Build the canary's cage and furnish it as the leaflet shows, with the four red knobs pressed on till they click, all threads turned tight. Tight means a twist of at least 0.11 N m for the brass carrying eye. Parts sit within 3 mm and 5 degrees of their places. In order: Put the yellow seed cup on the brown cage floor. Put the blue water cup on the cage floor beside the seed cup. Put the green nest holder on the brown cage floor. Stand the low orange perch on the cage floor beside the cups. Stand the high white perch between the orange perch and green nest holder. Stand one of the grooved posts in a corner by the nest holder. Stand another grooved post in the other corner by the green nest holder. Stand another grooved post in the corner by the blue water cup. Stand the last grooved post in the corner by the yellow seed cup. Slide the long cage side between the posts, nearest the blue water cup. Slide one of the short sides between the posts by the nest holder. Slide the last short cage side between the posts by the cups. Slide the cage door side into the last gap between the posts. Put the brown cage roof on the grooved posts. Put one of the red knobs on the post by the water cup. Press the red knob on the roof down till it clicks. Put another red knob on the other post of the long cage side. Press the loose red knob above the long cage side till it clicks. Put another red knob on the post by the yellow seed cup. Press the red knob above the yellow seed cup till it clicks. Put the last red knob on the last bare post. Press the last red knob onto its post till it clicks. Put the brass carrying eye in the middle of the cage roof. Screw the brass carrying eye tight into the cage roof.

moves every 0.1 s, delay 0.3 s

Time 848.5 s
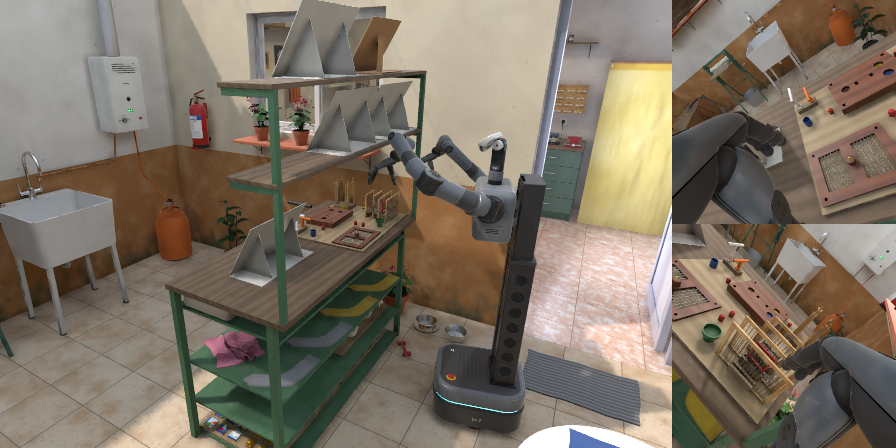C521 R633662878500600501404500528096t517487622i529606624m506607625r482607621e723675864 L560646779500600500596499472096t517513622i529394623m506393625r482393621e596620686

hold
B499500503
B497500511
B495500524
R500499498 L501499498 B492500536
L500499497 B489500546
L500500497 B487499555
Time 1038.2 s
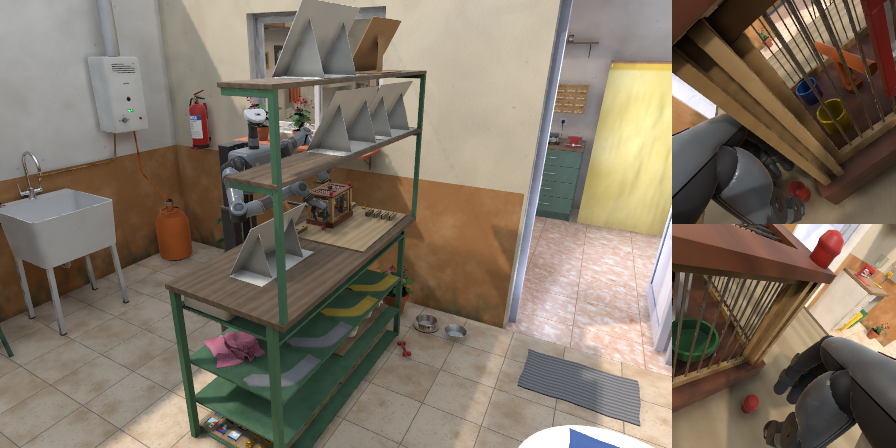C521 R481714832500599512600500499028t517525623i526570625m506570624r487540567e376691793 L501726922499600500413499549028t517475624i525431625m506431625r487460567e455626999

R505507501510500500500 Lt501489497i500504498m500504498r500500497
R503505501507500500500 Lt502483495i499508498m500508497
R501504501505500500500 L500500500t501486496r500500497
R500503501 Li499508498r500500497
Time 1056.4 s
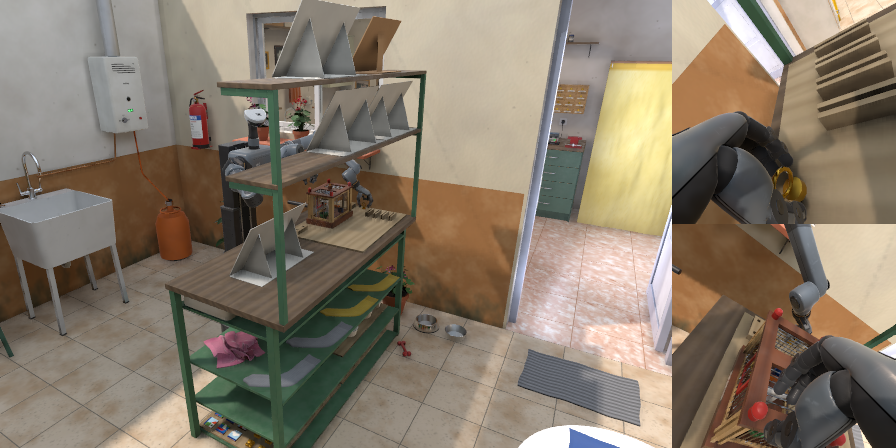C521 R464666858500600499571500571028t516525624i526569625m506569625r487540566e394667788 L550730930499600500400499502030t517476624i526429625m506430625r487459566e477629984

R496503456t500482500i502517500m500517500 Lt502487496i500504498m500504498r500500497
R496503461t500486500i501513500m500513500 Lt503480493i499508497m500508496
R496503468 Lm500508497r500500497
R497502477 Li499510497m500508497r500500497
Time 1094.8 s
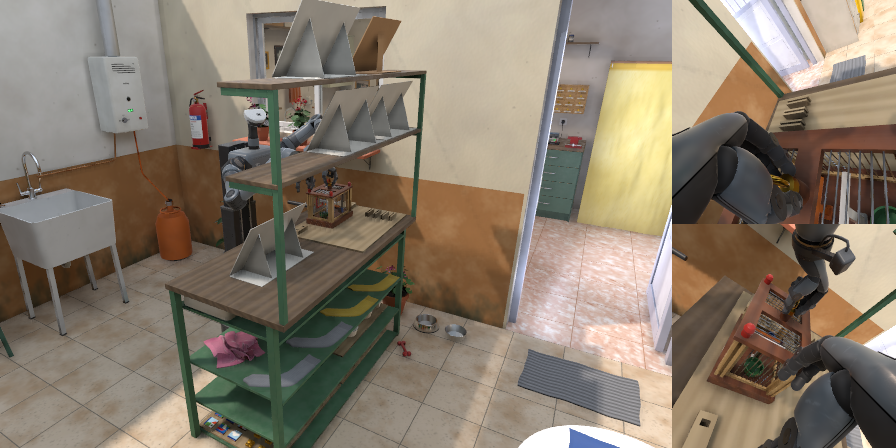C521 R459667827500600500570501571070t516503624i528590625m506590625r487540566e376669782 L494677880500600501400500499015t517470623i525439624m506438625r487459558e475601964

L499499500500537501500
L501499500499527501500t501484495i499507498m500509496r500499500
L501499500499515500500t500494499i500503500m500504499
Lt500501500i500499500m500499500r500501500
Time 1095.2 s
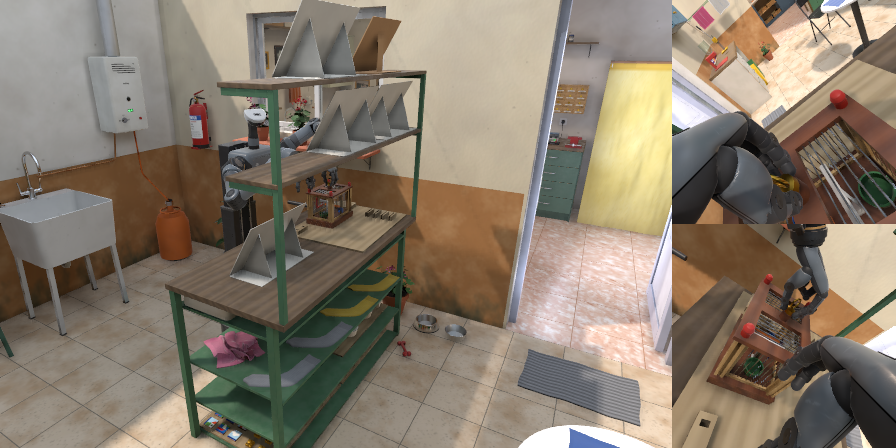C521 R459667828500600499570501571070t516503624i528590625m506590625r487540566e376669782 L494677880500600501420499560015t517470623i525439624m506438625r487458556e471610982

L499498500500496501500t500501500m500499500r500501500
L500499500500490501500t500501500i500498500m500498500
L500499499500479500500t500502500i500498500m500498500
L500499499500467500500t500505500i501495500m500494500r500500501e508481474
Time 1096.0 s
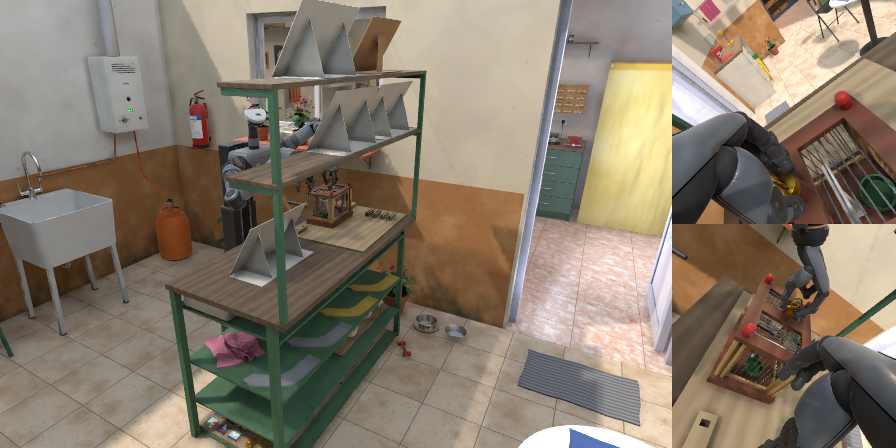C521 R459667828499600499570501571070t516503624i528590625m506590625r487540566e376669782 L494676880499600500404499528029t517477624i525432625m506431625r487459558e473605974

L500499501501447500500m500501500
L500499501501446500500e506497453
L500499501501447500500
L500499500501447500500
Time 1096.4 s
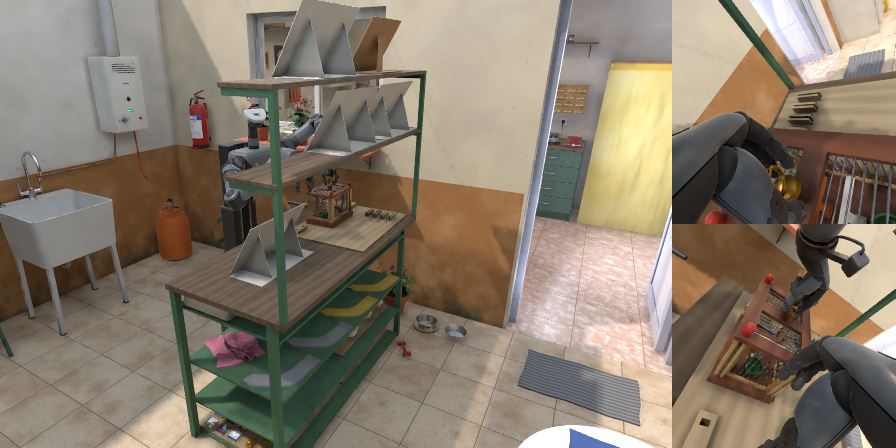C521 R459667827500600499570501571070t516503624i527590625m506590625r487540566e376669782 L495675880499600499413499451034t517478624i526428625m506428624r487460565e477598951

L500500501500447500500r500500501e506509475
L501500501500448500500
L501499501500448500500
L500499502500448501500
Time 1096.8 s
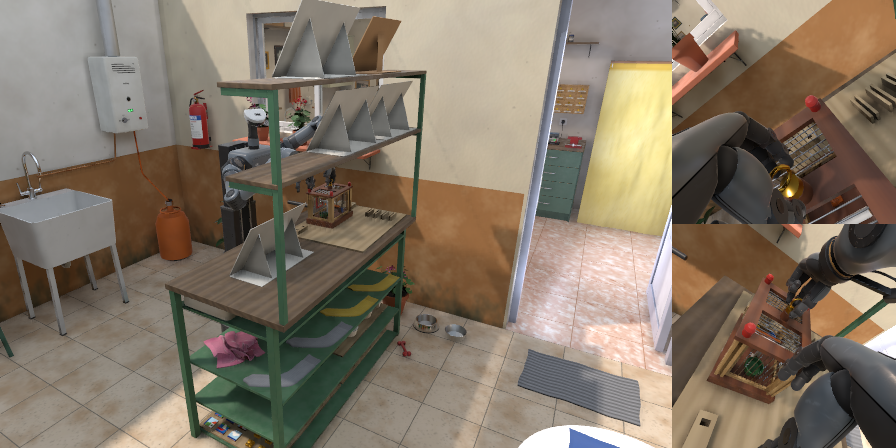C521 R459667827500600499570501571070t516503624i527590625m506590625r487540566e376669782 L495675880500600500476500403034t517478624i526428625m506428624r487460566e479600937

L500499502500448501500e506510506
L500499501500448500500
L499499501499447500500
L499499501499447500500
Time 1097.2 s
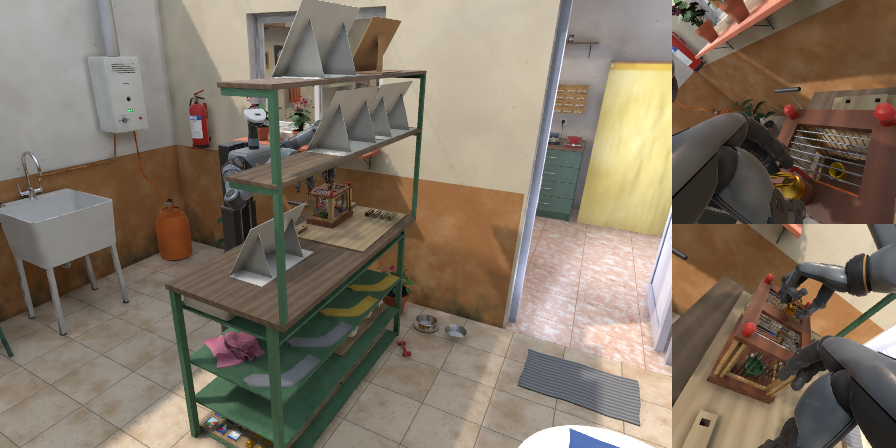C521 R459667827500600499570501571070t516503624i528590625m506590625r487540566e376669782 L495674880500600501561501421034t517478624i526428625m506428624r487460567e483605936

L500499501499448500500e498501532
L500499501499448500500
L499499501499447500500
L498499501499447500500e490506549
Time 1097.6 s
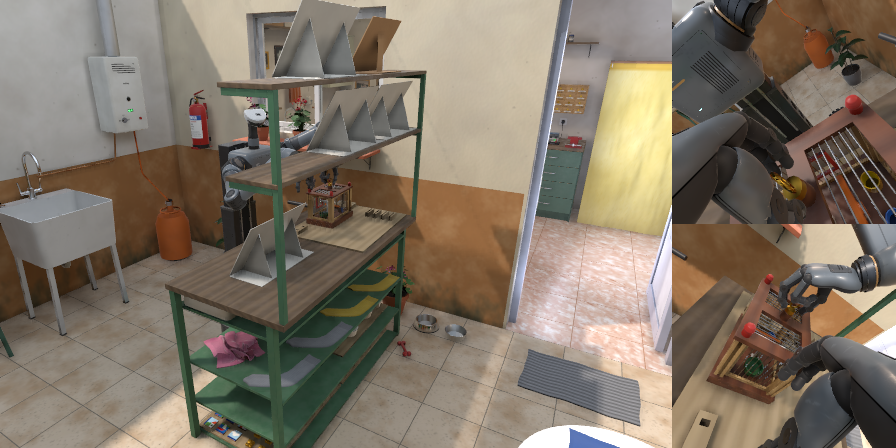C521 R459667827500600499570501571070t516503624i527590625m506590625r487540566e376669782 L495674880500600501598500480034t517478624i526428625m506428624r487460567e484608947

L499498500498447500500
L499499500498448500500e483509548
L499499500499448500500
L499499500499448499500
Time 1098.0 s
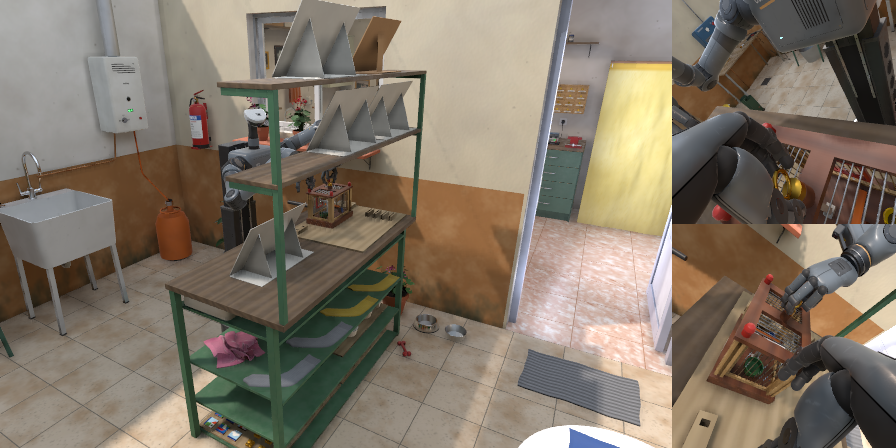C521 R459667827500600499570501571070t516503624i527590625m506590625r487540566e376669782 L494673880500600502582499557034t517478624i526428625m506428624r487460567e479609966

L499499499499457499500e482509531
L499498499498469499500t500497500i500502500m500502500
L502496499499483500500t500492500i499508500m500507500
L504493499t500497500i500504500m500503500
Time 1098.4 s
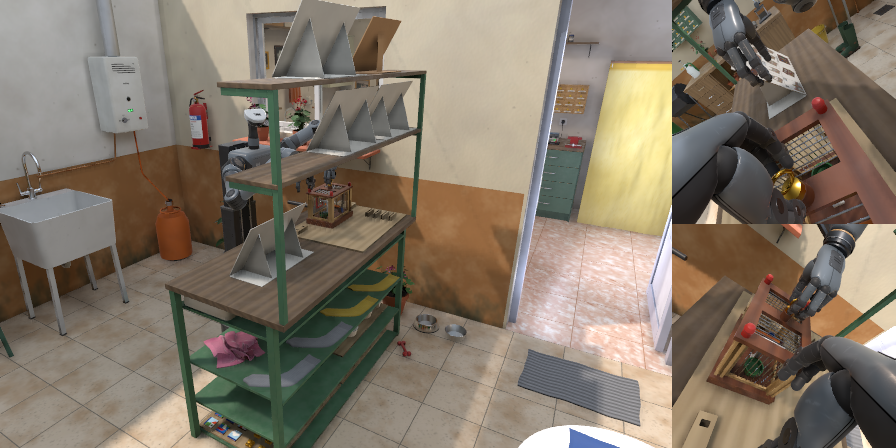C521 R459667827500600499570501572070t516503624i528590625m506590625r487540566e376669782 L494673880499600501522499597034t517478624i526428625m506428624r487460567e471613983

L504495499500499500500t500492498i500504499m500503499r500500499
Lt500498500i500503500m500503500r500499500
Lt500497500i500504500m500504500
hold
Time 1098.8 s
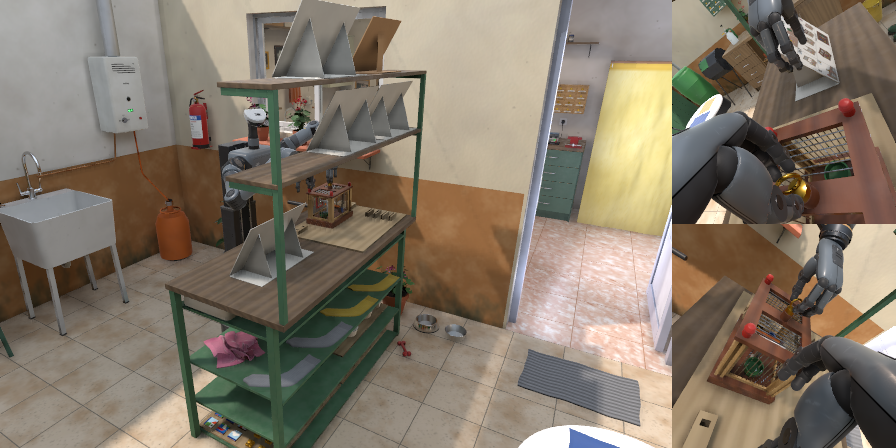C521 R459667827500600499570501571070t516503624i528590625m506590625r487540566e376669782 L495671880499600500507500600023t517473623i525433624m506433624r487460567e470613985

hold
Lt500493498i500504499m500503499r500500499
Lt499500500i500501500m500501500r500501500
Lt500498500i500501500
Lt501493498i500504499m500503499r500500498
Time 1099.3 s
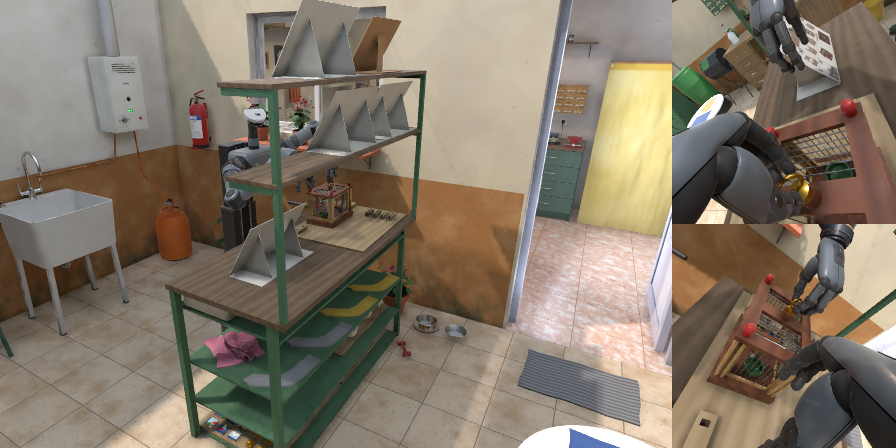C521 R459667827500600499570501571070t516503624i527590625m506590625r487540566e376669782 L495671880499600500507500600016t517470623i525437624m506436624r487459567e470613985

Lt500502500i500499500m500499500r500499500
L500500501500502500500t500495499i500503500m500503500r500500499
L501500501500510500500t500504501i500498501m500499501r500500501
L501500500500520500500t500495499i500502499m500502499r500500499
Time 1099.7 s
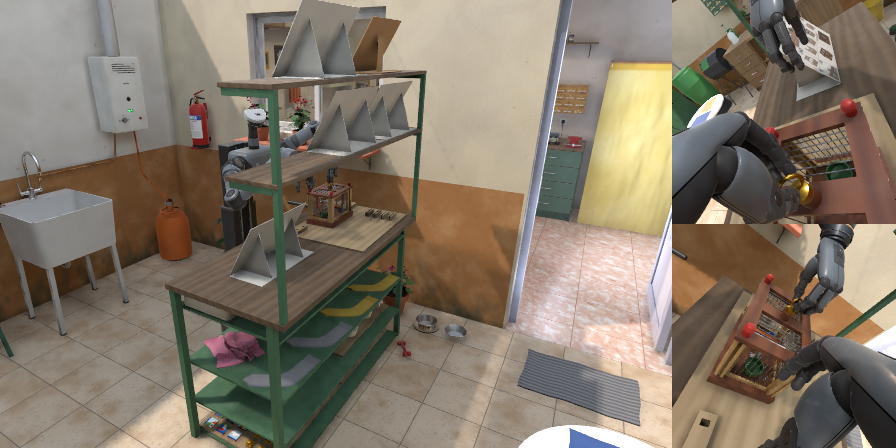C521 R459667827500600499570501571070t516503624i527590625m506590625r487540566e376669782 L495671880499600500507500600007t517464622i525441624m506439623r487460566e470613985

L501500499500530500500t500503501i500498500m500500501r500500501
L501500499500538500500
L500501498501542500500i500498501e519497469
L499501498501543500500t499502501
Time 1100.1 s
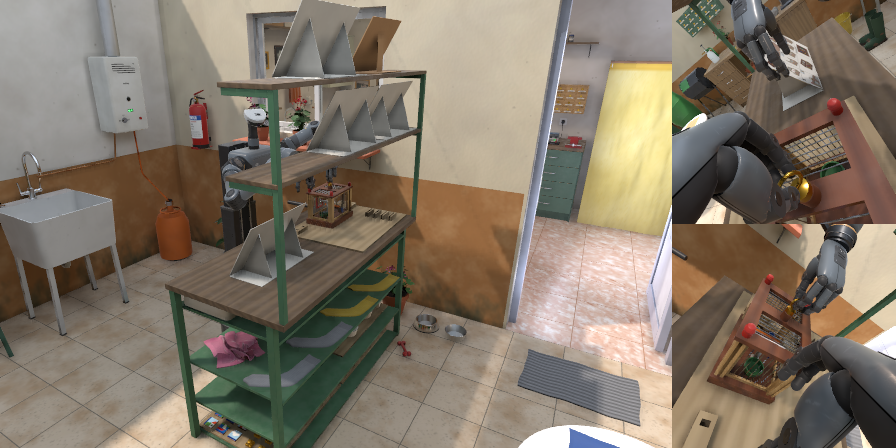C521 R459667827500600499570501571070t516503624i528590625m506590625r487540566e376669782 L496671880499600500535500594007t517464622i525441624m506440624r487459566e473613980

L498500499500543500500
L498500499500543500500
L498500499500543500500t499500500e512498463
L498501500501543499500
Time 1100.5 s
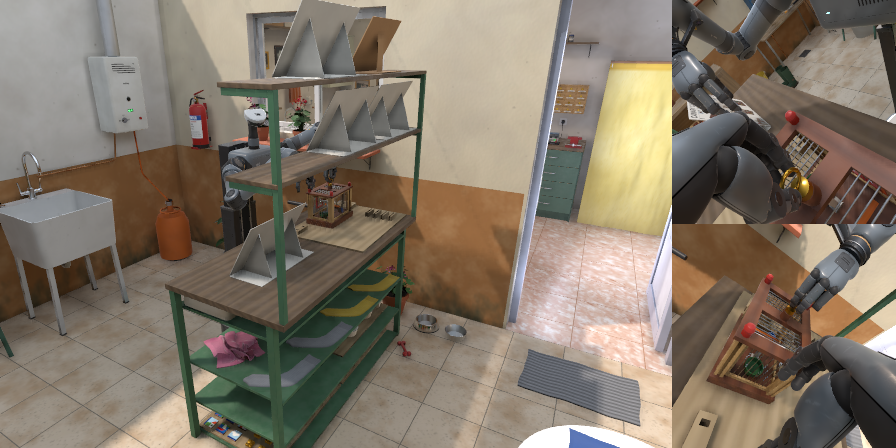C521 R459667827500600499570501571070t516503624i528590625m506590625r487540566e376669782 L495671879499600500589500546013t517468624i525438625m506439625r487460567e481613966

L498500500501542499500
L498500500501543499500
L499501501501543499500i500501500e501496471
L499501501501541499500t500499500
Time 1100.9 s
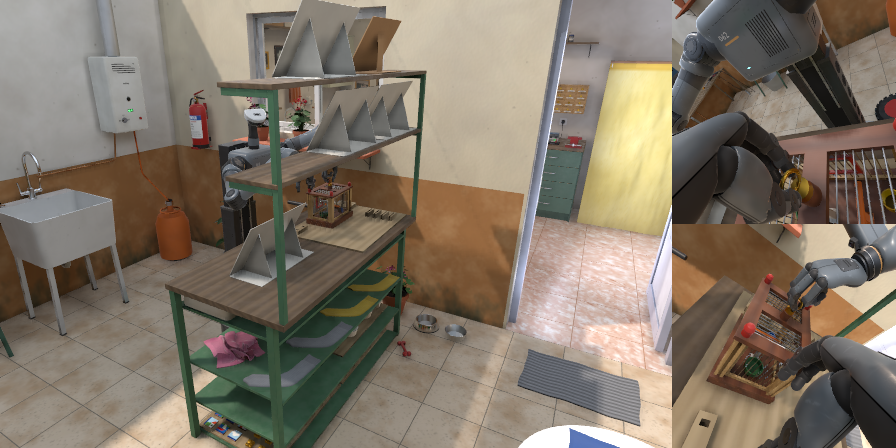C521 R459667827500600499570501571070t516503624i527590625m506590625r487540566e376669782 L495671879499600500600501490013t517468624i525439625m506439625r487460567e486613951

L499500501501533499500
L499500501500524499500
L499500501500517500500
L500500501500513500500
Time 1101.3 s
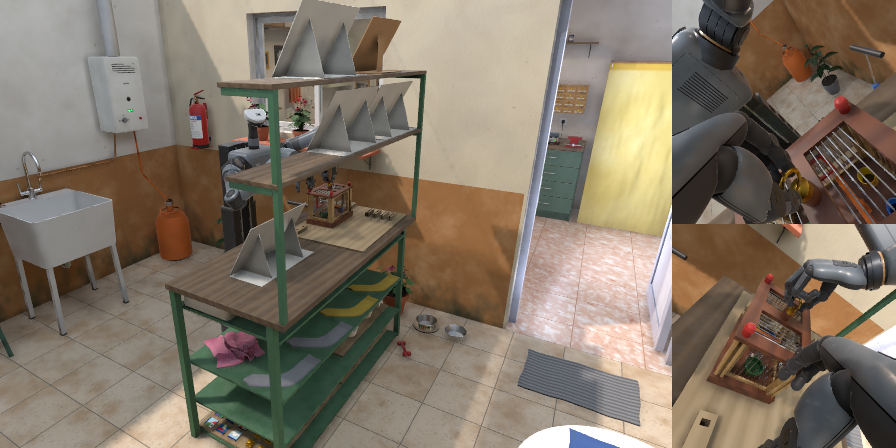C521 R459667827500600499570501571070t516503624i527590625m506590625r487540566e376669782 L494671880500600501574501433013t517469624i525439625m506439625r487460567e486611941

L500500501500512499500t499498499e496492494
L500500500501512499500t499497499e494488493
L499500500501511500500
L499500500500511500500i500502499e495491496
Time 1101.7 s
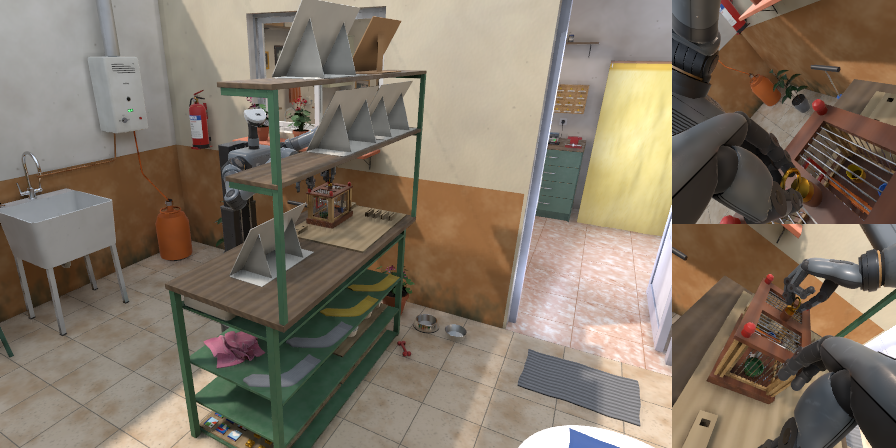C521 R459667827499600499570501571070t516503624i528590625m506590625r487540566e376669782 L494671880500600500559500419014t518469624i525438625m506439625r487460567e485610938

L500500501500512500500e493488496
L500500501500512500500t498496499i500503499
L500500501500509500500t497496499
L500500500500506500500i500504499
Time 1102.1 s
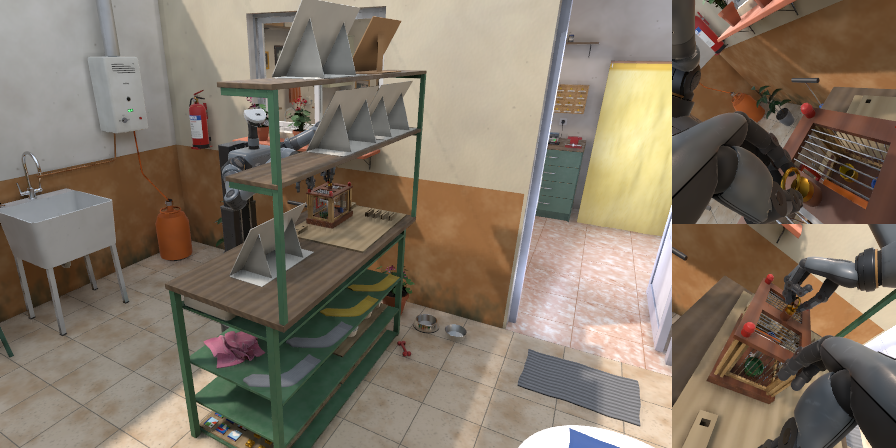C521 R459667827500600499570501571070t516503624i528590625m506590625r487540566e376669782 L494671880500600501544501410014t518469624i525437625m506439625r487460567e482605936

L500500500500504500500t497495499
L500500501500504500500
L500500501500504500500t496495499i500505499
L500500500500505500500t496494498
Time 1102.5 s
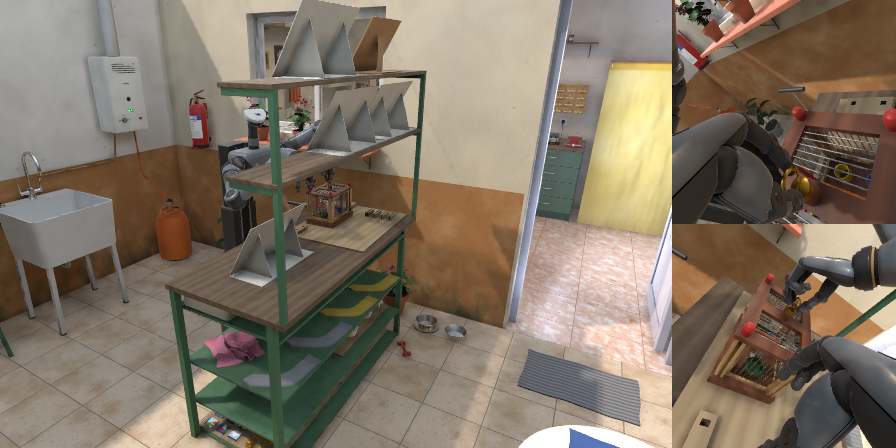C521 R459667827500600499570501571070t516503624i527590625m506590625r487540566e376669782 L494671880500600501536501407014t518469624i525437625m506439625r487460567e482605936

L500500500500505500500
L500500500500504499500i500506499
L500500501500504500500t496494498i499506498
L500500501500504500500
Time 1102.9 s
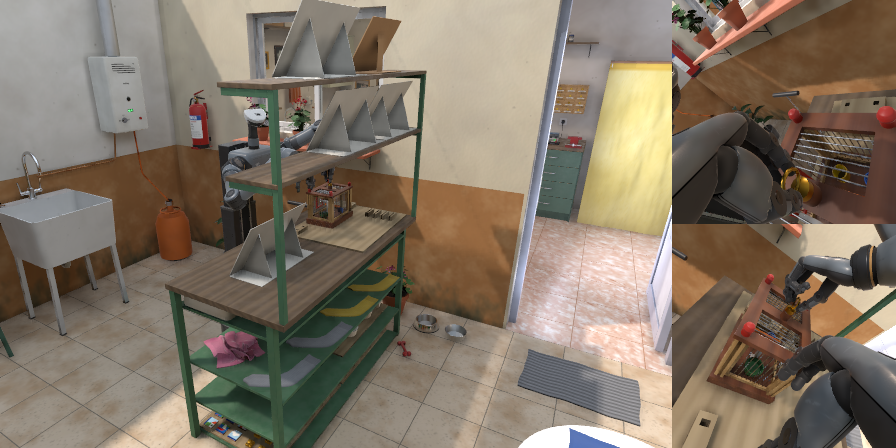C521 R459667827500600499570501571070t516503624i528590625m506590625r487540566e376669782 L494671880500600501530501405014t517469624i525437625m506439625r487460567e482604936

L500500500500504500500
L499500500500505500500t497493498i500506498e497496499
L499500500500505500500e496494499
L500500500500499500500e501501500
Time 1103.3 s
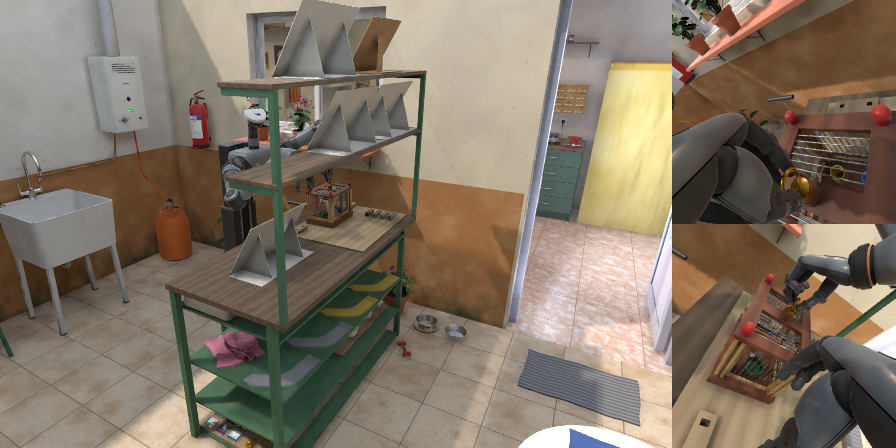C521 R459667827500600499570501571070t516503624i528590625m506590625r487540566e376669782 L494671880500600501525501403014t517469624i525438625m506439625r487460567e482604936

hold
Lt497492498i499507498
hold
hold
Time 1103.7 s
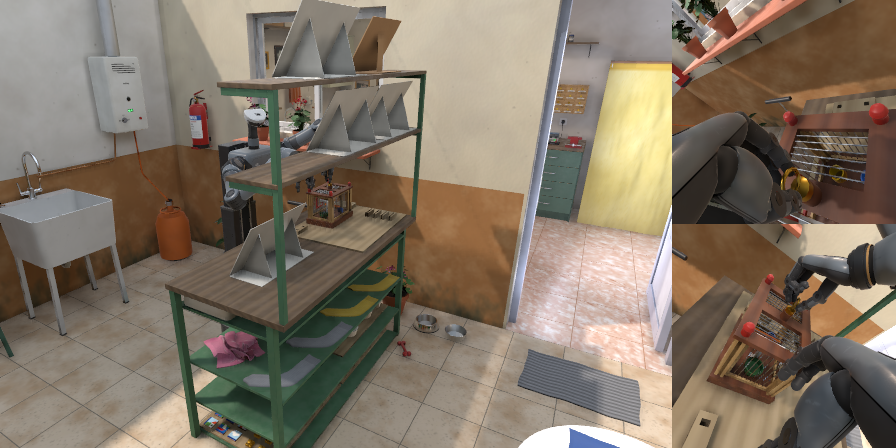C521 R459667827500600499570501571070t516503624i527590625m506590625r487540566e376669782 L494671880500600501525501403014t517469624i525438625m506439625r487460567e481604936

Lt497495498i500505498m500497500
L500499500t496502498i500498499m500491500e497496499
Lt496509498i501491499m500486500
L499497500t496511499i501489499
L500490501t498511499i501489499e495492500
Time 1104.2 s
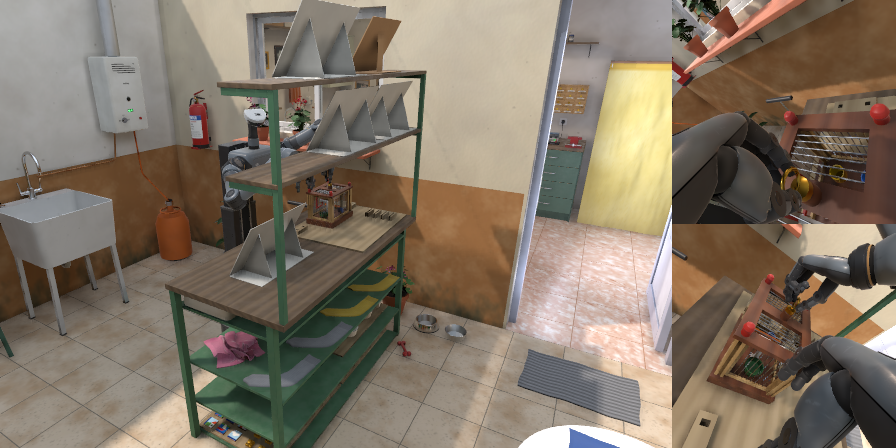C521 R459667827500600499570501571070t516503624i527590625m506590625r487540566e376669782 L494671880500600501525501403016t517469623i525437624m506436625r487460567e481603935

L500482501t502507501i501494501e493489501
L499475500t504503501e494490502
L500472500i500500501e492489501
L502478504e491488503
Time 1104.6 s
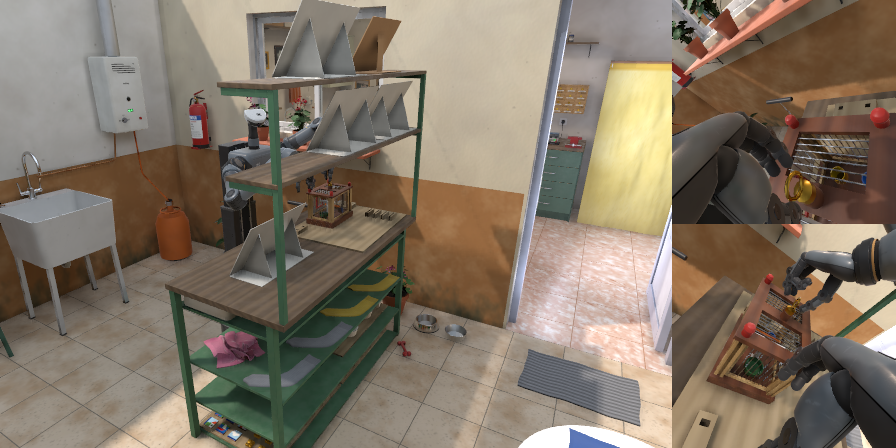C521 R459667827500600499570501571070t516503624i528590625m506590625r487540566e376669782 L494667880500600501525501403039t513481622i526425624m506425625r487460567e479600936

L505488510500501500500e492490507
L510497519500503500500e496494515
L515505528500504500500t500503500i500497500m500497499e500500523
L520512538500507500500t500508500i501492500m500491499e501504530
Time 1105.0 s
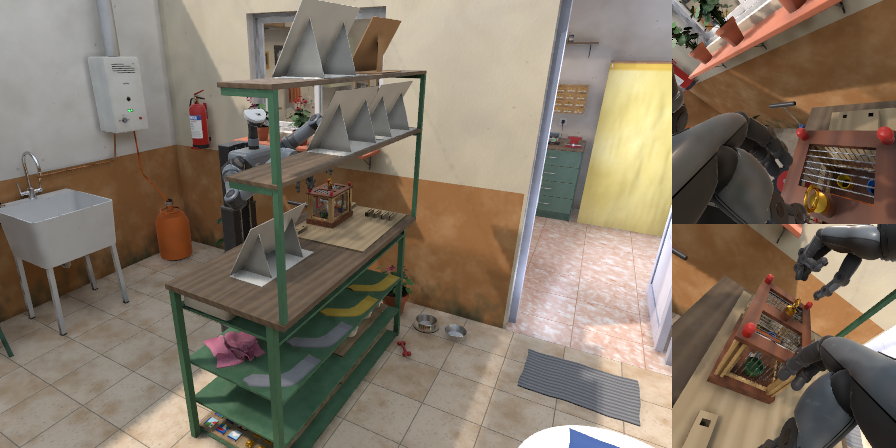C521 R459667827500600499570501571070t516503624i527590625m506590625r487540566e376669782 L495657882500600500524500403040t517482623i526425625m506425625r487460567e476595938

L522516544500509500500t500514500i501486500m500486500e500506535
L522518545500509500500m500488500
L522519545501509500500
L521519546501510500500
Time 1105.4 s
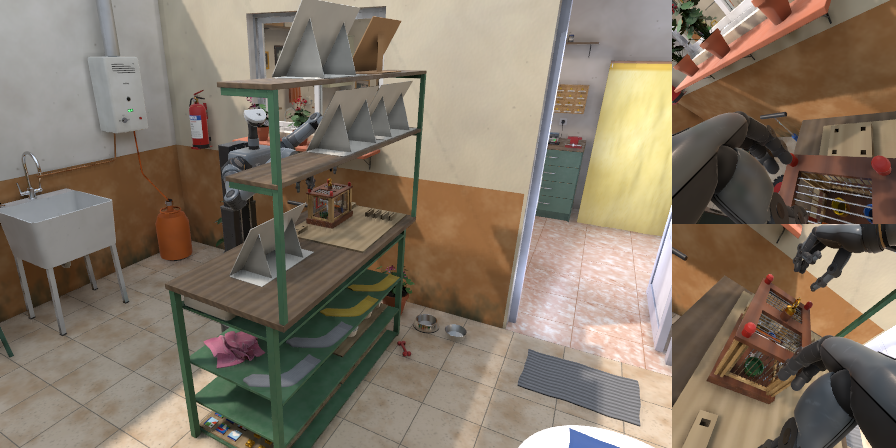C521 R459667827500600499570501571070t516503624i528590625m506590625r487540566e376669782 L504663900500600500513500401061t517491623i527414625m506414625r487460567e476596951

L521519546500510500500i500499500
L521519546500509499500e491512535
L521519546501509499500e490512532
L521518544501509500500e491518533
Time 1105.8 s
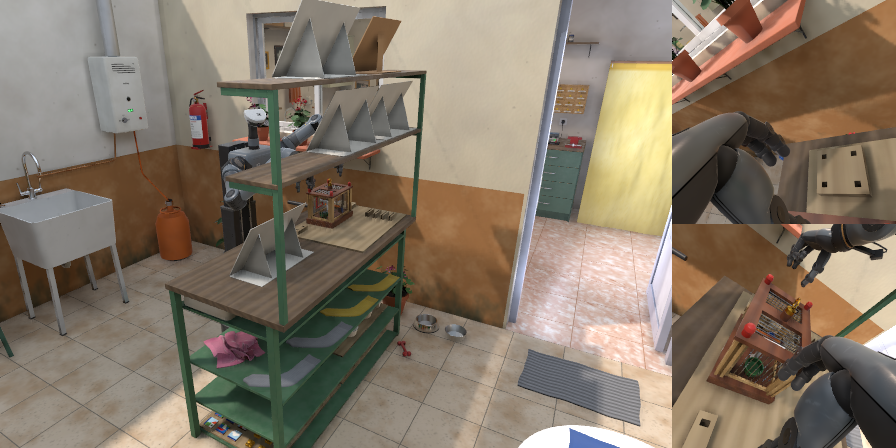C521 R459667827500600500570501571070t516503624i528590625m506590625r487540566e376669782 L513670918499600500499500400069t517496623i527411625m506410624r487460567e474602967

L521518542500509500500e490523533
L518516537500507499500e490521527
L515513531501504499500e492517520
L511509522501502499500
